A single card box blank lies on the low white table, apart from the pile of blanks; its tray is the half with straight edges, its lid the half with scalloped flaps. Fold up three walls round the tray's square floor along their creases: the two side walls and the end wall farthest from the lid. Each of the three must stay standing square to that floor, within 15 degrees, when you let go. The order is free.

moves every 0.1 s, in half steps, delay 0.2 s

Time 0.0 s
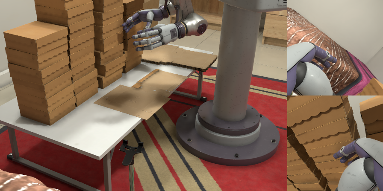C527 R492631674450552431418496557106t516488636i528615637m506616638r482616634 L497611587402520507510510599106t517512636i528385637m506384638r482384634

hold
Rt508504502i500504499m500501500
Rt541529501i502517492m500512499r500505499
Rt564563486i503527485m500527494r498516494
Rt557591463i504538471m500542482r497530486
Rt514598448i503527477m500540477r497530483
Rt487569459i502516484m500524483r497528478
Rt477536479i500503496m500506495r499511491
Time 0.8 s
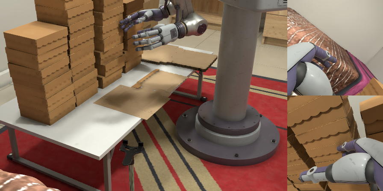C527 R492631674450552431418496557073t587559614i532648617m506649628r480638625 L497611587402520508510510599106t517512636i528385637m505384638r482384634

Rt485511495i500497503m500499501r499505496
Rt493494506i497472523m500481514r501490509
Rt491477513i493435533m500423522r505446524
Rt482461513i491411525m500389497r509397506
Rt468452502i493424508m500397468r509391472
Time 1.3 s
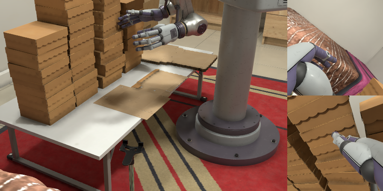C527 R492631674450552431418496557024t563608587i531642622m506654626r479650617 L497611587402520508510510599106t517512636i528385637m506384638r482384634

Rt468459493i496457497
Rt477473492r502473470
Rt490489496i500496499m500495491r500494490
Rt495496497i500495499m500498496r500497492
Ri500495499r500498493 Lt508496501i500496499m500499500
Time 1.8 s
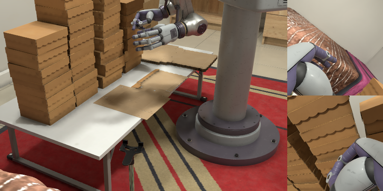C527 R492631674450552431418496557000t526552590i523556638m505538602r489533596 L497611587402520508510510599106t517512636i528385637m505384638r482384634

Rt498498498i500497499 Lt540471501i501489495m500488499r500496499
Lt563438485i503473485m500473494r498484494
Lt557410463i504465475m500457482r497470485
Lt514403448i504468474m500459477r497469483
Lt483427456m500476484r497472479
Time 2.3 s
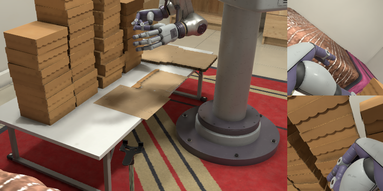C527 R492631674450552431418496557000t523549588i522552637m505536599r489531589 L497611587402520508510510599091t568474632i530367629m505366635r481375631

Lt478464478i500497496m500490490r499489491
Lt489490495i499506506m500498498r499495494
Lt496509509i496531525m500524517r501508507
Lt492524514i493566532m500578525r505552524
Lt479539512i491589522m500613501r509602508
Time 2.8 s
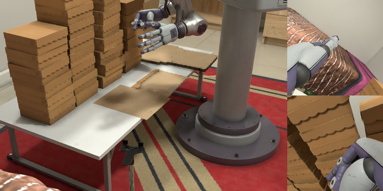C527 R492631674450552431418496557000t523549588i522552637m506536599r489531589 L497611587402520508510510599032t566389584i533347612m505333615r478345611

Lt466549500i493575506m500603467r509610474
Lt469540493
Lt478527492
Lt489509493i500504499m500506491
Lt494502497i500502499m500502496r500504491
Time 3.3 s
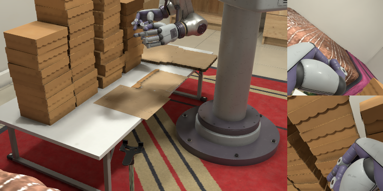C527 R492631674450552431418496557000t523549588i522552637m506536599r489531589 L497611587402520507510510599000t534444595i522448637m505460605r489464600

R499512499501504496500 L501516499501500490500t498501499
R498530496499512489500 L502540494504500474500t498502499
R498544493500520482500 L505564488509500460500
R495556490503528476500 L506580487511502446500
R495564490504532474500 L503586487512500438500
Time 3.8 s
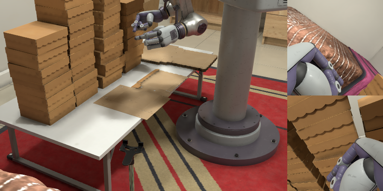C527 R492636674449555434421501562000t523549588i522552637m506536599r489531589 L498618586406533508511506599000t524451589i522448637m505463599r489469589

R495564490505534473500 L503584487512498436500
R495562490504536471500 L502576489516498434500
R495558488504536471500 L501566487519498434500
R494552489505534473500 L499556489523500441500
R495548490503530476500 L498546493528504453500
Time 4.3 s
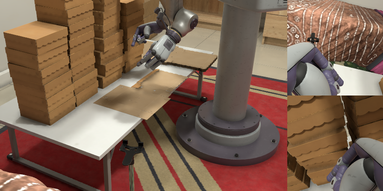C527 R490654672446569452447516583000t523549588i522552637m506536599r489531589 L500642582438578514508488599000t523452588i522448637m506464599r489469589

R495546490500528476500 L500542492530506463500
R494546492500528476500 L499546489530508473500
R494546492499528477500 L499548489530510481500
R493548493497528476500 L502558489529510486500
R491554492493530475500 L505572486525510487500
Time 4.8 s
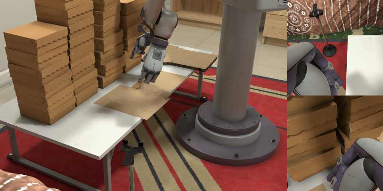C527 R489668670451581468477524594000t523549588i522552637m505536599r489531589 L501656581471588537503462592000t523452588i522448637m505464599r489469589

R491560492492530476500 L505582486520508486500
R493560493490528478500 L506588484516506482500
R494554495490526481500 L506586487516506479500
R493550496491524484500 L508578491517506481500
R493544496491522486500 L507568493515506484500
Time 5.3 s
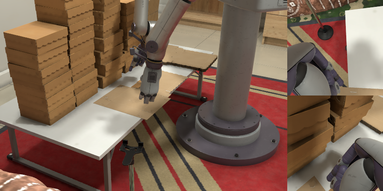C527 R487684668461588474510532594000t523549588i522552637m505536599r489531589 L502676577487582555502445583000t523452588i522448637m505464599r489469589

R496532499494516489500 L505552494511506488500
R499522499495510493500 L504534498508504494500
R499512499 L503516500
hold
L500502500
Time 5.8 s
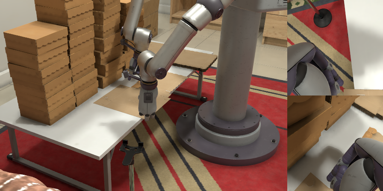C527 R486693667465590475528535589000t523549588i522552637m506536599r489531589 L503690576499576564499436576000t523452588i522448637m505464599r489469589

hold
hold
R503518503499500499500
R505536507
R503538505
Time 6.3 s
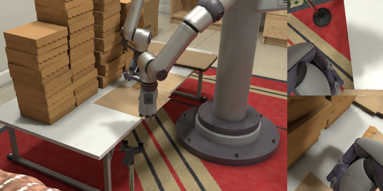C527 R486695667466590474528536589000t523549588i522552637m506536599r489531589 L503690576499577564499436577000t523452588i522448637m506464599r489469589

R501530501
R501518499
hold
hold
R510504480496498496500i501507503
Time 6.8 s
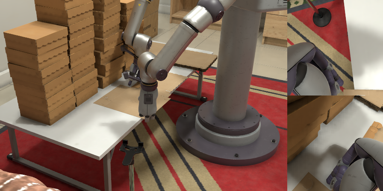C527 R486700668466590474529536589000t523548588i522545634m505536599r489531589 L503690576499577564499436577000t523452588i522448637m505464599r489469589

R516500461491498492500i501508503
R524502457490498491500i501509503
R529504461488498492500i501510503
R533504465487498491500
R534504471488500489500i501510503
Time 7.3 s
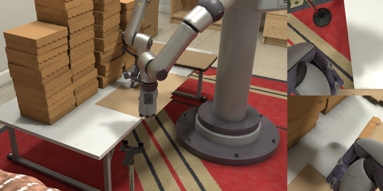C527 R490700659470590467529541586000t523548588i522548636m506536599r489531589 L503690576499577564499436577000t523452588i522448637m506464599r489469589

R531504477488500489500i501510503
R523502483490498491500i501509503
R510482495491502495500i501509503
R502466507493508496500i501508503
R499470504493510499500i500500501
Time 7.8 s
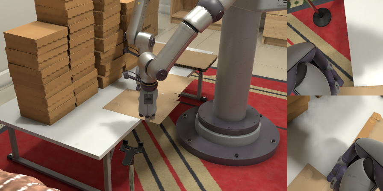C527 R497698654476588458533548582000t523548588i523556638m505536599r489531589 L503690576499577564499436577000t523452588i522448637m506464599r489469589

R505486491493512499500i500497499
R513496477493512499500i499494498
R516498466494510500500
R524498452494510500500i500497499
R529498440494510500500
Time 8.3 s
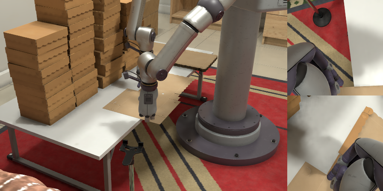C527 R498694650472585456541552575000t523548588i523553637m506536599r489531589 L503690576499577564499436577000t523452588i522448637m505464599r489469589

R537500428494510500500
R541500421493510499500
R525500450
hold
R500500500
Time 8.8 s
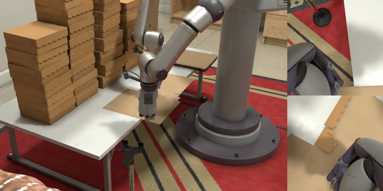C527 R507693632468583454547556568000t523548588i522552637m506536599r489531589 L503690576499577564499436577000t523452588i522448637m505464599r489469589

hold
R500502500500500500500 L500504500
R500514500500502500500 L504524498498500506500
R500526500 L508544497494498510500
R499532501494500500500 L511550499492496512500
R499530501486500501500 L510546504494496513500
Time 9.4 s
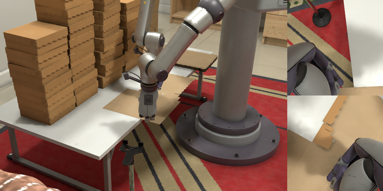C527 R507695632468583454548556568000t523548588i522552637m505536599r489531589 L504694576497577563500437578000t523452588i522448637m506464599r489469588

R499518501 L509542511492498512500
Ri500499500 L507534519492498509500
Ri500502501 L506516532499500501500
Ri500503501 L509500541505502491500
Ri501506502 L509482532508502488500
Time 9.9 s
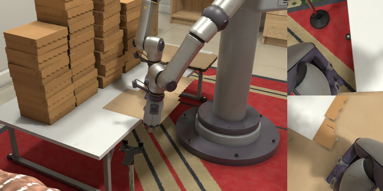C527 R506700632467580449548560564000t523548588i522547635m506536599r489531589 L506705579488580558504442581000t523452588i522448637m506464599r489469588

Ri501507503 L507466519508504488500
Ri501508503 L502458515508504488500
Ri501509503 L498460517506502490500
Ri501510504 L499464523504500493500
Ri501511504 L502470528501498496500
